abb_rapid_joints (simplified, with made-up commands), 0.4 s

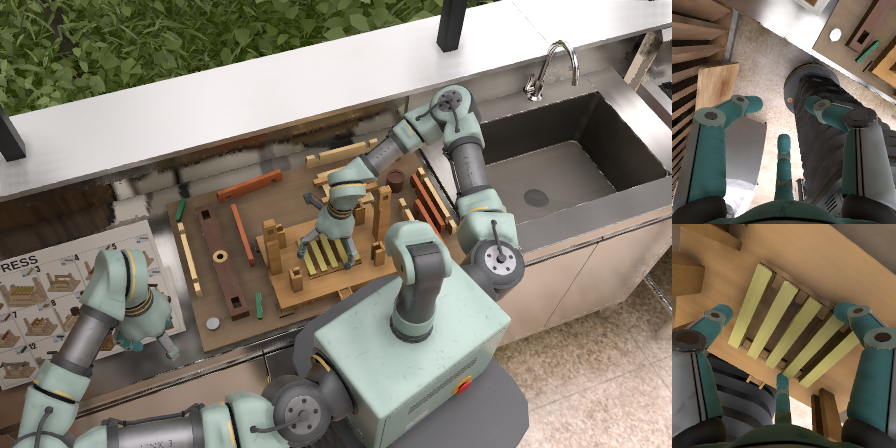R joints 101 35 -122 120 -114 61 -6, 427 -120 68, 5 19 -98, -27 -94 -20, 121, tips 0 -70 148, 62 32 146, -58 31 146. L joints 123 72 -94 129 -113 132 -38, 324 338 307, 0 0 -100, 65 -76 0, 56, tips 0 35 147, 31 -18 147, -31 -18 147. Torso joints 403. Base. Camera -245 350 1352, 46 -34 -82, -59 -81 0
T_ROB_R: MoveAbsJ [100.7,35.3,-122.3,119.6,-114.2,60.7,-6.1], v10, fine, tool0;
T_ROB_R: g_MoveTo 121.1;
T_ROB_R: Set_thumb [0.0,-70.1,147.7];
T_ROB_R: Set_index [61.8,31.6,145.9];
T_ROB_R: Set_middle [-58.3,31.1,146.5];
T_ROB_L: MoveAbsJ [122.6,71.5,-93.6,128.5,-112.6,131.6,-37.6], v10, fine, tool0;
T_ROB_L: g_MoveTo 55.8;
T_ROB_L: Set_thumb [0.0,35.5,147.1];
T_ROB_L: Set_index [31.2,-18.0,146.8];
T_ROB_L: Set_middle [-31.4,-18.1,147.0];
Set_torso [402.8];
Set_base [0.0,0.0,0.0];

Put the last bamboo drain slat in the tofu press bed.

T_ROB_R: MoveAbsJ [100.5,35.4,-122.1,119.4,-113.6,60.5,-6.2], v10, fine, tool0;
T_ROB_R: g_MoveTo 134.2;
T_ROB_R: Set_thumb [0.0,-76.2,146.7];
T_ROB_R: Set_index [65.8,37.8,146.6];
T_ROB_R: Set_middle [-65.9,37.5,146.7];
T_ROB_L: Set_index [31.1,-17.5,146.9];
T_ROB_L: Set_middle [-31.4,-18.0,147.0];
